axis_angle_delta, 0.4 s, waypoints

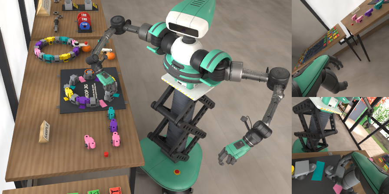R 377 -274 78, -3 1 -100, -27 96 2, 30, tips 15 23 124, 24 68 126, 7 69 125, -10 42 56, -22 42 51. L 307 538 137, 1 -2 -100, -91 41 -2, 44, tips 16 -17 124, 24 -76 125, 7 -77 125, -10 -40 66, -21 -39 60. Base. Camera 1256 894 1187, -57 -55 -62, -74 67 8

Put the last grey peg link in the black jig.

right position: 0.0 0.1 -0.4; rotation: -0.15 0.31 -0.94 2.1; gripper: 1.6; thumb: 0.2 2.3 -0.7; index: -0.2 -1.4 -0.3; middle: -0.1 -1.1 -0.4; ring: 0.0 0.0 0.0; little: 0.1 0.0 0.0
left position: 0.0 0.0 0.0; gripper: 4.4; thumb: 0.0 0.0 0.0; index: 0.1 0.0 0.0; ring: 0.0 0.0 0.0; little: 0.0 0.0 0.0
base: 0.0 0.0 0.0
